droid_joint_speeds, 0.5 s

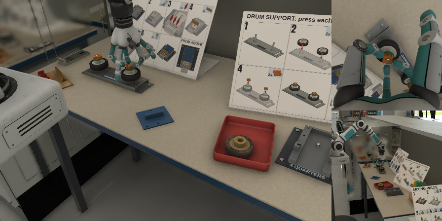R joints -7 43 98 0 38 -76, 610 65 938, 0 0 -100, 13 99 0, 30, tips 0 -23 133, 99 -32 140, 14 18 133, -13 19 133, -99 -32 140. Torso joints 787. Camera -155 -517 1402, 71 41 -58, 47 -88 -6

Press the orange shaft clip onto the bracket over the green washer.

[0.00, -0.15, 0.06, -0.02, 0.08, 0.02, 0.70, 0.000, -0.017, 0.002, 0.017, -0.006, -0.015, 0.011, 0.015, 0.002, -0.012, 0.016, 0.002, -0.018, -0.006, -0.015, 0.000]
